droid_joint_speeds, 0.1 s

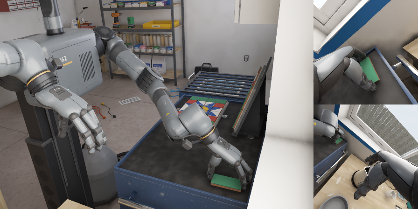R joints 55 138 -56 130 -67 42 -165, 418 -332 272, -1 0 -100, 100 0 -1, 96, tips 17 -13 122, 29 106 123, 6 107 125, -18 107 121. L joints 58 4 -54 53 17 -66 62, 707 -63 22, 1 0 -100, -100 -4 -1, 87, tips 17 4 123, 28 -99 125, 6 -100 125, -13 -40 63. Torso joints 781. Base. Camera 844 -728 597, -43 80 -42, 89 45 -7

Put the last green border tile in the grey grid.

[0.00, 0.00, 0.01, 0.01, -0.01, 0.00, 0.02, 0.00, 0.000, 0.000, 0.000, 0.000, 0.000, 0.000, 0.000, 0.000, 0.000, 0.000, 0.000, 0.000, -0.02, 0.33, -0.02, 0.62, 0.15, -0.35, 0.03, 0.25, 0.000, 0.000, 0.000, 0.000, 0.000, 0.000, 0.000, 0.000, 0.000, 0.000, 0.000, 0.000, 0.002, 0.000, 0.000, 0.00]
